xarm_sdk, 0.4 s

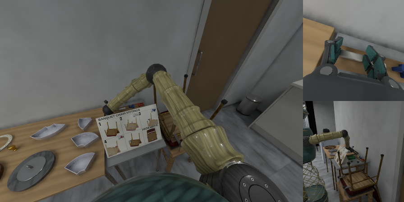R 955 0 805, 77 -8 -64, -10 -100 1, 67. Camera 126 -38 1514, 68 -34 -65, -44 -90 0
arm.set_servo_cartesian([954.8, 0.1, 805.1, 179.5, -50.5, -5.2])
arm.set_gripper_position(506)

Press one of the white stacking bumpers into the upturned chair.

arm.set_servo_cartesian([964.7, -1.0, 835.8, 179.4, -50.4, -5.1])
arm.set_gripper_position(432)
